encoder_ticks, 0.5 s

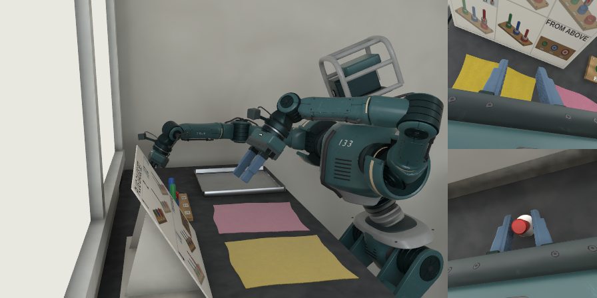R joints 94 49 -87 67 -106 66 31, 671 -397 910, 55 -9 -83, -18 -98 -1, 28. L joints 145 46 -122 111 -88 66 62, 513 207 1061, 64 0 -77, 0 -100 0, 46. Torso joints 262. Base. Camera 915 1256 1357, -31 -93 -20, -95 32 -1
3115,2607,1053,2808,844,2802,2396,28,3696,2572,657,3314,1050,2802,2749,46,262,0,0,2048

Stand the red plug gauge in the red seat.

3123,2607,1056,2808,847,2812,2394,0,3696,2573,657,3314,1050,2802,2749,46,262,0,0,2048
